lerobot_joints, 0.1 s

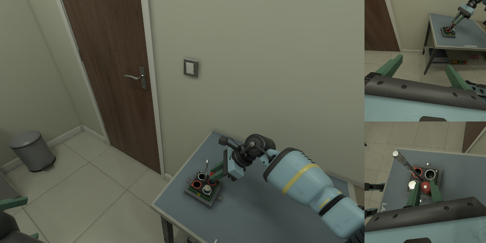R joints 76 8 -66 56 -92 69 -61, 555 38 93, -7 59 -80, 99 11 -1, 24. L joints -36 15 67 136 -79 73 -55, 201 447 199, 76 -37 -53, -45 -89 -3, 110. Torso joints 489. Base. Camera 134 27 629, 77 25 -58, 31 -95 0
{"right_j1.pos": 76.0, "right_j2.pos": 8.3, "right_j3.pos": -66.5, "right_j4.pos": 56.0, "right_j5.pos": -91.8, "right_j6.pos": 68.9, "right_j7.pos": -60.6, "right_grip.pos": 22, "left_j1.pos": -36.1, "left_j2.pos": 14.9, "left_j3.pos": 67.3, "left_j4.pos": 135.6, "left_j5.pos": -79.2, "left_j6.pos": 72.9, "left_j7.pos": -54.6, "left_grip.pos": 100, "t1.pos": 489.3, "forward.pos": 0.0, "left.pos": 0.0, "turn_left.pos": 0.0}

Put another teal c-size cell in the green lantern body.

{"right_j1.pos": 75.6, "right_j2.pos": 8.2, "right_j3.pos": -66.6, "right_j4.pos": 55.6, "right_j5.pos": -92.0, "right_j6.pos": 68.4, "right_j7.pos": -61.1, "right_grip.pos": 13, "left_j1.pos": -36.1, "left_j2.pos": 14.9, "left_j3.pos": 67.3, "left_j4.pos": 135.7, "left_j5.pos": -79.2, "left_j6.pos": 72.9, "left_j7.pos": -54.7, "left_grip.pos": 100, "t1.pos": 489.4, "forward.pos": 0.0, "left.pos": -0.1, "turn_left.pos": 0.0}
